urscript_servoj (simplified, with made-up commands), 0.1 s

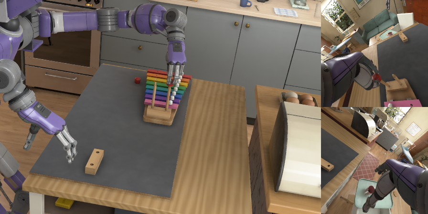R joints 20 70 47 120 78 -98 15, 388 -434 1097, 0 0 -100, 100 0 0, 96, tips 15 -12 123, 21 106 124, 4 106 125, -13 107 122. L joints 118 35 -74 59 109 -80 -48, 626 167 1069, 0 0 -100, -31 95 0, 19, tips 15 -30 124, 24 -64 125, 6 -64 125, -10 -43 56. Torso joints 420. Base. Camera 723 -1346 1767, -7 88 -48, 98 14 12
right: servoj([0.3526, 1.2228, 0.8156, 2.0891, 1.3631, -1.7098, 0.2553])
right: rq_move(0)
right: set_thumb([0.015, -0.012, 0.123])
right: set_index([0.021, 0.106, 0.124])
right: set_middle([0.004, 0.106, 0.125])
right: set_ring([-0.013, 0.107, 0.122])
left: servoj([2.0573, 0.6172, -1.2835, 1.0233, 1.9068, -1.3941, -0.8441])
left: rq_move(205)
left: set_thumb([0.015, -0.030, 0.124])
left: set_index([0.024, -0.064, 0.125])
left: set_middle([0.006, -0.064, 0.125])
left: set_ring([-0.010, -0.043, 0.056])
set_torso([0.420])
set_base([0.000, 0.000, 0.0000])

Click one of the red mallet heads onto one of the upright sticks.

right: servoj([0.3530, 1.2254, 0.8126, 2.0879, 1.3635, -1.7074, 0.2566])
left: servoj([2.0380, 0.6203, -1.2831, 1.0262, 1.9014, -1.3819, -0.8528])
left: rq_move(244)
left: set_thumb([0.018, -0.055, 0.115])
left: set_index([0.022, -0.051, 0.121])
left: set_middle([0.006, -0.054, 0.121])
set_base([0.000, 0.000, -0.0001])
